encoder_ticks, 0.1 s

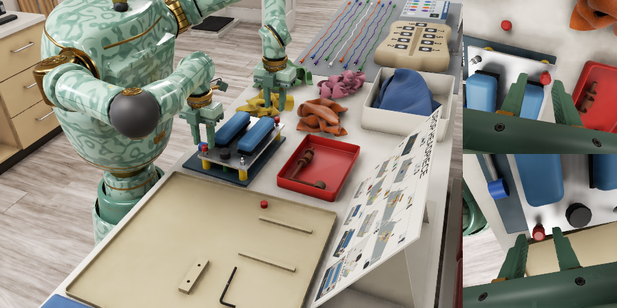R joints 108 25 -98 128 -120 99 -13, 354 -61 99, 0 0 -100, 100 -6 0, 34. L joints 126 35 -118 111 -100 85 -50, 473 156 122, -1 1 -100, 100 -6 -1, 34. Torso joints 242. Base. Camera 881 -894 737, -39 72 -57, 90 44 -6
3279,2330,931,3508,687,3171,1895,34,3481,2448,710,3310,906,3017,1482,34,242,0,0,2048

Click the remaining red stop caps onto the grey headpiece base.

3305,2344,948,3492,720,3185,1856,34,3511,2517,696,3402,889,3025,1501,34,242,0,0,2048
